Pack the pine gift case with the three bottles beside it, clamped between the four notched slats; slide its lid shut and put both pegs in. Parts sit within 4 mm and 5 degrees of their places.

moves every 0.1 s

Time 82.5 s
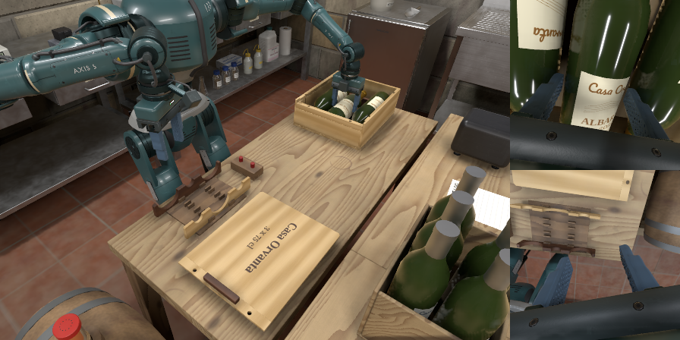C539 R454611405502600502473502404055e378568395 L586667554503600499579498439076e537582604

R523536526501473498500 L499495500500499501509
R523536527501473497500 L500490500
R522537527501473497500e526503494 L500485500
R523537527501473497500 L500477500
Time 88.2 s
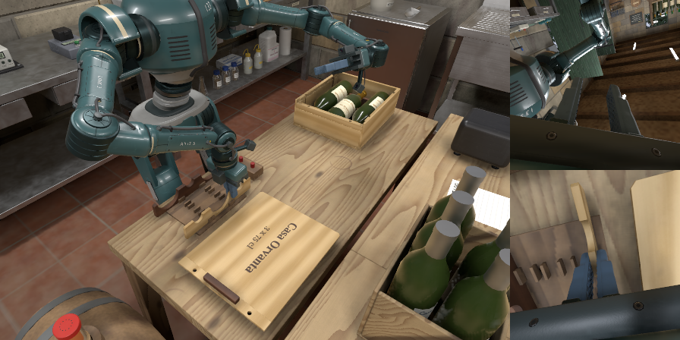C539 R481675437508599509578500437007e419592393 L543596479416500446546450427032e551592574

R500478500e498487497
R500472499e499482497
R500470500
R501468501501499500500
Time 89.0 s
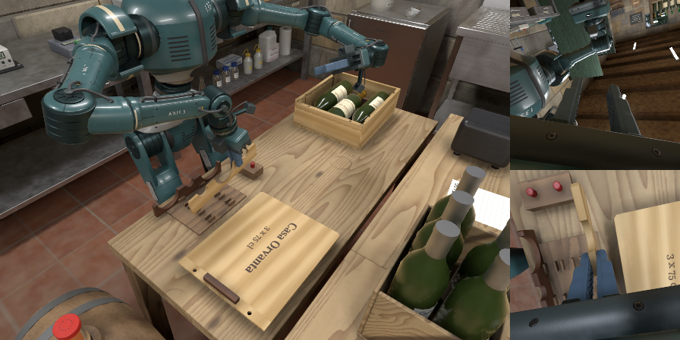C539 R487647441522596519579494439007e414581390 L543596479416500446546450427032e551592574

R530465521514496478500
R531466522514496476500
R530465521514497476500e490505500
R529465521514497476500e493504500
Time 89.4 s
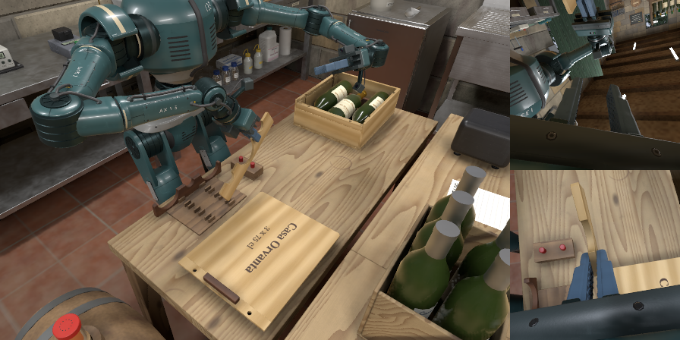C539 R500632450551577539577478441007e409583390 L543596479416500446546450427032e551592574

R529464520514497476500
R529464520514498476500
R528464519514498475500
R527464519513499475500
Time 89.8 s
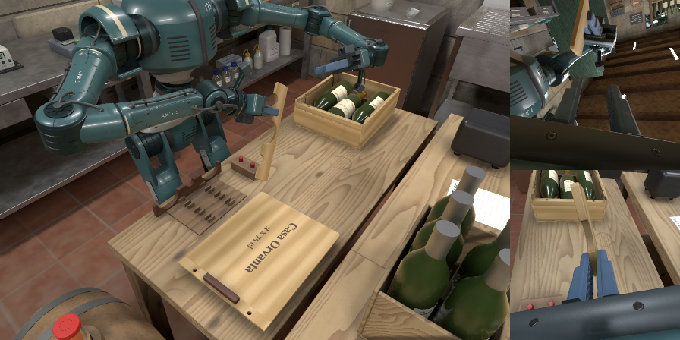C539 R513617459572545553569464438007e409587390 L543596479416500446546450427032e551592574

R526463519512500475500
R525464518512500475500
R523465517512499476500
R519470514511499480500
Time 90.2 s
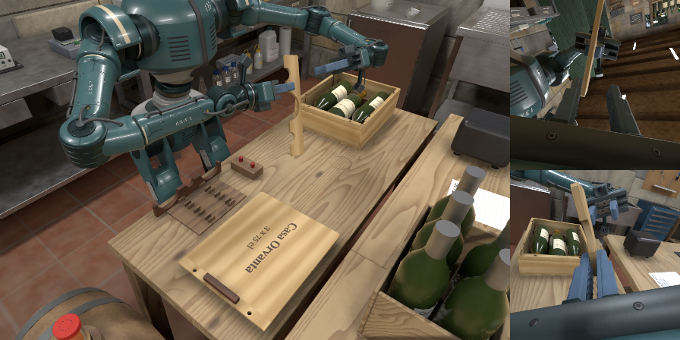C539 R523602467581508559555453431007e415597393 L543596479416500446546450427032e551592574

R515476511508500484500
R511482508506500488500
R507488505504500492500
R503494502502500496500
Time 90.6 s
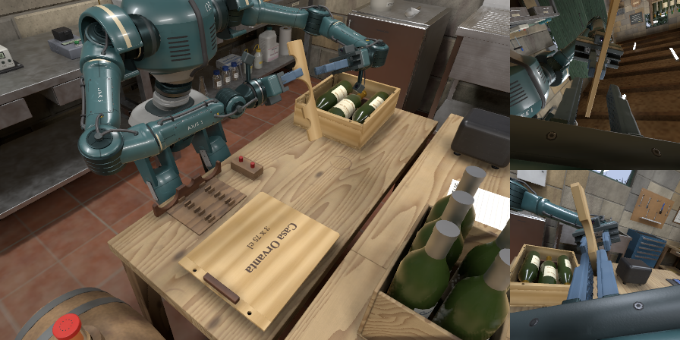C539 R527595470580490559547450427007e420605397 L543596479416500446546450427032e551592574

R501499500
hold
hold
L494498495501500500500
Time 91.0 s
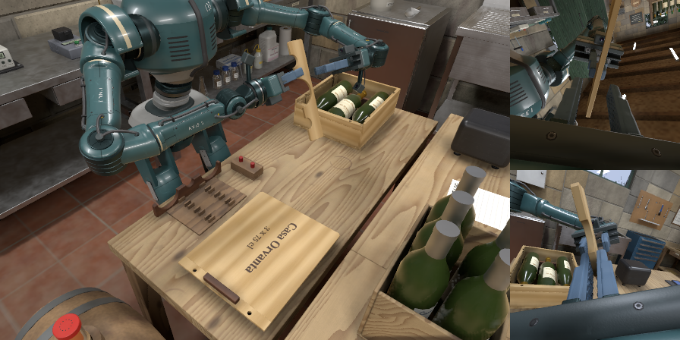C539 R528595470580490559547450427007e420605397 L543596479416500446547450427032e551592574

L487496490
L482495487
L482495487500499500500
L483497488
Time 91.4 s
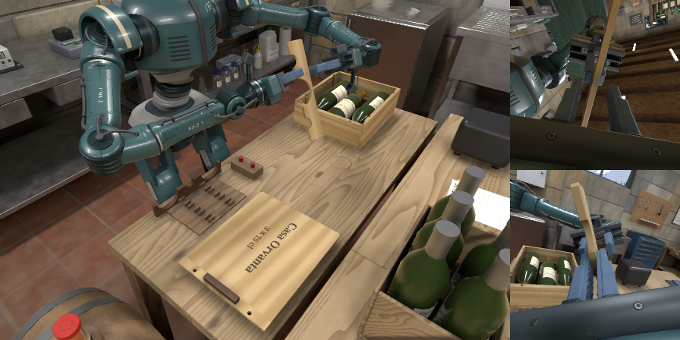C539 R528595470580490559547450427007e420605397 L535594474416501445547450427032e551592573

L485499489e501497498
L486500491
L488500492
hold
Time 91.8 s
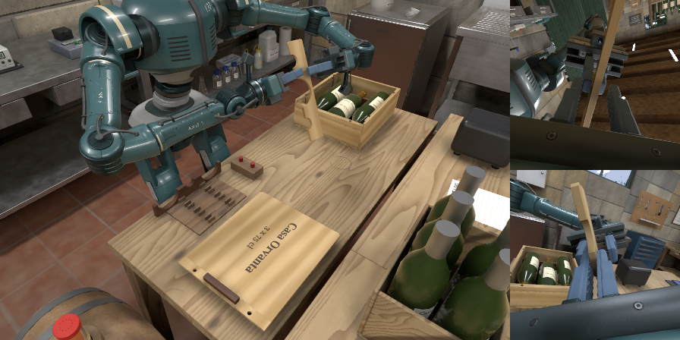C539 R528595470580490559547450427007e420606397 L530594470416501445547450427032e552591571

L498500499
hold
L500500500501500500468
hold
L500500500500500500500
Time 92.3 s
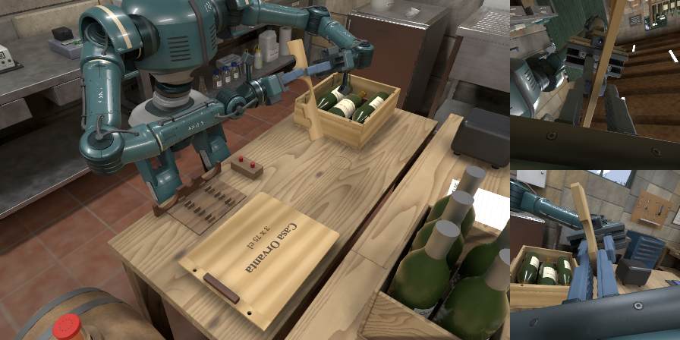C539 R528595470580490559547450427007e420606397 L530594470416501445547451427026e552591571

hold
hold
hold
hold
hold
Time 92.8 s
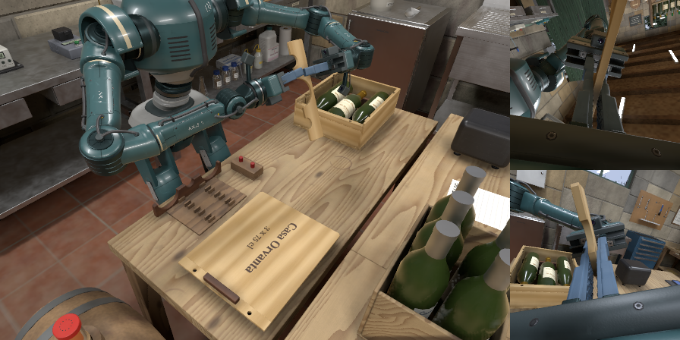C539 R528595470580490559547450427007e420606397 L529594470416501445547451427007e552591571

R500500500500500499525
hold
R500500500500500500500
hold
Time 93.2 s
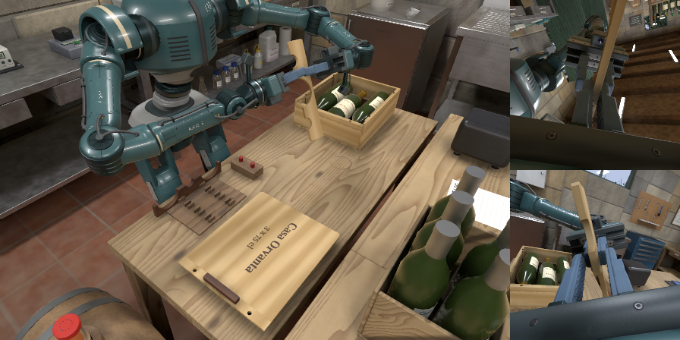C539 R528595470580489559547450427031e420606397 L530594470416501445547451427007e552591571

hold
hold
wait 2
L505500503
L515500510
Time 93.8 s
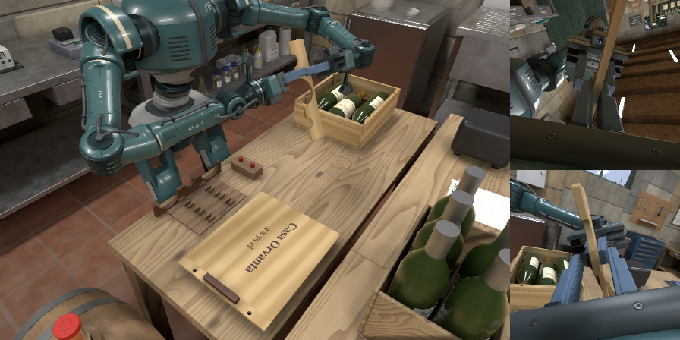C539 R528595470580489559547450427032e420606397 L531594471416501445547451427007e552591571

R495500497 L521503518500500496500
R487502490 L520509524502502490500
R479503485 L515516530503503483500
R475503482 L512522534504504478500
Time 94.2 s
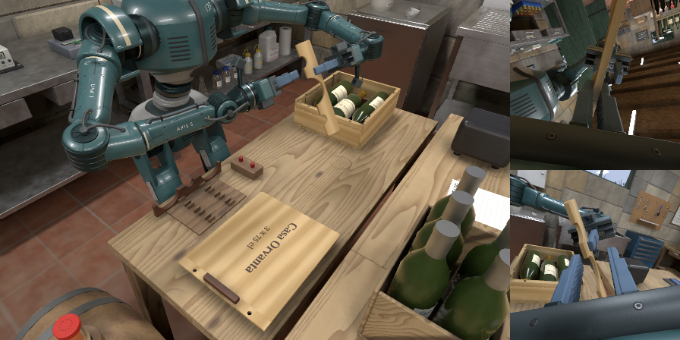C539 R521596465580489558547450427032e415600394 L539599482417518448536445424007e551588577

R475502479499500501500 L512525537504505475500
R476500474498500504500 L513527538505505473500
R482497470496499508500 L512524536504505475500
R492493469494499511500e485442497 L510520530504505479500
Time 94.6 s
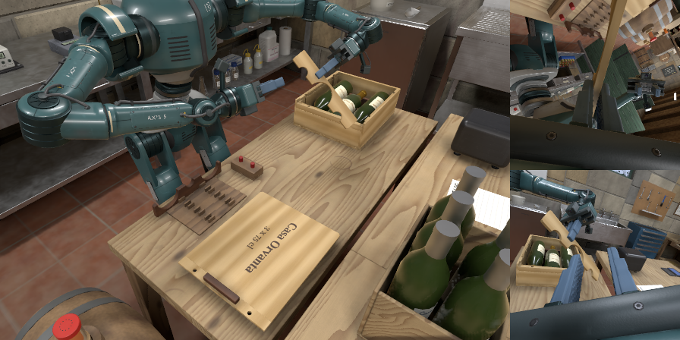C539 R512595453581498559551451429032e402582390 L544610498426551455509442419007e548583587

R500490469493500513500e490442501 L510517526504504482500
R502489468493500514500e494441506 L509516525504504484500
R501489466492500515500e496439511 L509516525503504484500
R499489464492501516500e496444515 L509516525504505484500
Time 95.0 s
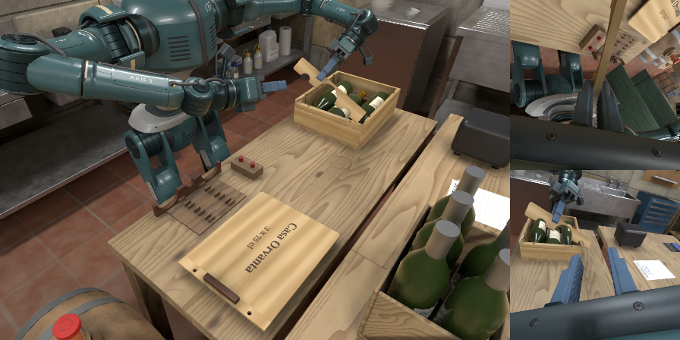C539 R512590438579521557560455434032e399558392 L549617509439570463490446416007e545581593

R496489462491501517500e497448518 L510516526505506483500
R488491456489501521500e495453521 L512519532507508480500
R479493449487502524500e491462520 L514523538508510477500
R467497447486503525500e485479514 L516523541509511477500
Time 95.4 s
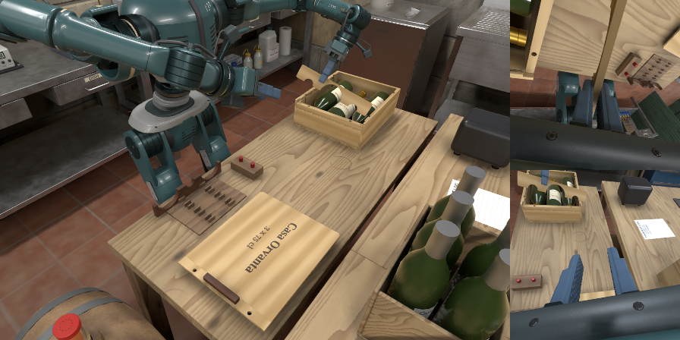C539 R505586418569553549571465439032e396538400 L554626523460589477465462414007e541579600

R459502448486504525500e482492507 L516522541510511477500
R452505451486504525500e481499504 L516521540510511477500
R448506456486503525500e483502503 L516521538510511478500
R444507465485503525500e481505502 L514521532508509481500
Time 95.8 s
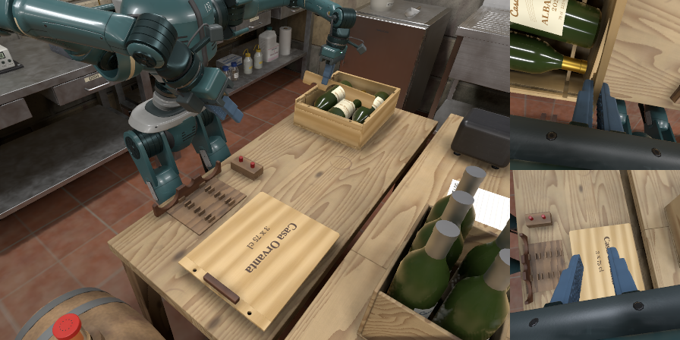C539 R484588398546583532578480440032e388537403 L561635540489599495443490418007e534578609

R441509474485503525500e478510500 L510521524506507485500
R437510483485504524500e473517499 L505521514504504491500
R436511491485504523500e472525497 L502519505
R443509497486503520500e475527497 L501511501
